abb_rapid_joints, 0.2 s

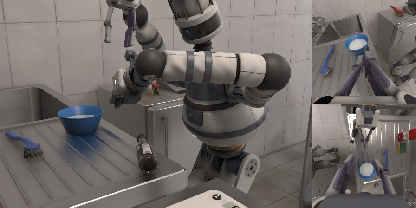R joints 158 -5 94 42 120 107 151, 404 47 298, 25 18 -95, 97 -10 23, 52. L joints 140 49 68 86 -17 -66 98, 448 99 141, -4 -85 -52, -97 16 -18, 2. Torso joints 399. Camera 855 912 379, -53 -80 -27, -83 56 -1
T_ROB_R: MoveAbsJ [157.8,-4.6,94.4,41.7,120.3,107.2,151.5], vmax, fine, tool0;
T_ROB_R: g_MoveTo 52.0;
T_ROB_L: MoveAbsJ [140.1,48.6,67.5,85.7,-16.8,-66.2,98.4], vmax, fine, tool0;
T_ROB_L: g_MoveTo 2.4;
Set_torso [398.8];

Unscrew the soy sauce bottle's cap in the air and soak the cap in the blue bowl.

T_ROB_R: MoveAbsJ [157.7,-4.6,94.4,41.7,120.3,107.1,151.4], vmax, fine, tool0;
T_ROB_L: MoveAbsJ [144.0,48.7,64.4,86.5,-22.3,-68.4,99.9], vmax, fine, tool0;
T_ROB_L: g_MoveTo 36.9;
